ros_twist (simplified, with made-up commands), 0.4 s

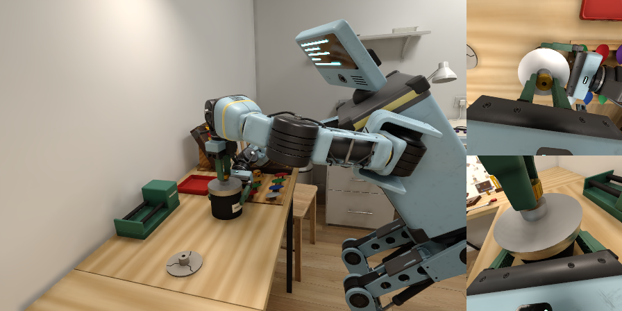R 569 262 51, 9 93 -35, 100 -10 0, 103. L 570 262 140, 0 0 -100, -23 -97 0, 30. Base. Camera 264 1026 479, 32 -89 -32, -95 -31 -6

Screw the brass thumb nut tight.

right_twist: {linear: {x: 0.000, y: 0.000, z: 0.000}, angular: {x: 0.00, y: 0.00, z: 0.00}}
right_gripper: {position: 0.102}
left_twist: {linear: {x: 0.000, y: 0.000, z: -0.001}, angular: {x: 0.00, y: 0.00, z: -0.28}}
left_gripper: {position: 0.040}
cmd_vel: {linear: {x: 0.000, y: 0.000}, angular: {z: 0.000}}
